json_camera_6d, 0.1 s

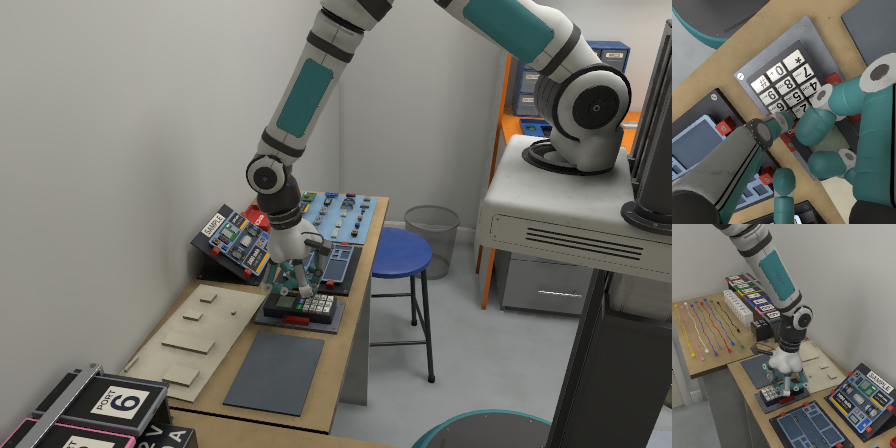R -50 128 1011, 26 88 41, -95 14 29, 20, tips 0 0 146, 25 -9 109, 16 22 108, -16 22 109, -25 -9 108. Base. Camera 637, 0 -88 -47
{"arm": {"position": [-0.050, 0.128, 1.011], "rotation": [-0.199, 0.463, -0.864, -0.946, 0.139, 0.292], "gripper": 0.020, "thumb": [0.000, 0.000, 0.146], "index": [0.025, -0.009, 0.109], "middle": [0.016, 0.022, 0.108], "ring": [-0.016, 0.022, 0.109], "little": [-0.025, -0.009, 0.108]}, "base": [0.000, 0.000, 0.000]}

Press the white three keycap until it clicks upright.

{"arm": {"position": [-0.049, 0.139, 1.016], "rotation": [-0.199, 0.464, -0.863, -0.947, 0.136, 0.291], "gripper": 0.020, "thumb": [0.000, 0.000, 0.147], "index": [0.026, -0.008, 0.109], "middle": [0.016, 0.022, 0.109], "ring": [-0.016, 0.022, 0.109], "little": [-0.026, -0.009, 0.108]}, "base": [0.000, 0.000, 0.000]}
